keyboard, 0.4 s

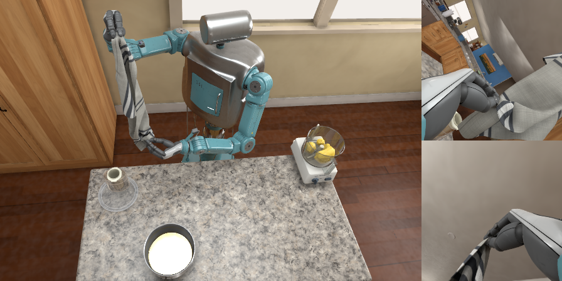R -226 491 700, 30 -17 -94, -6 -99 16, 0, tips 14 44 124, 21 51 126, 3 51 125. L -186 959 670, -89 -34 29, 31 1 95, 0, tips 19 -44 123, 21 -55 126, 7 -49 124. Camera 1289, 5 81 58, 100 -7 0

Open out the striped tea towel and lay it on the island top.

L> z40 thumb -5 56 18 index 2 -46 12 middle -1 -34 6
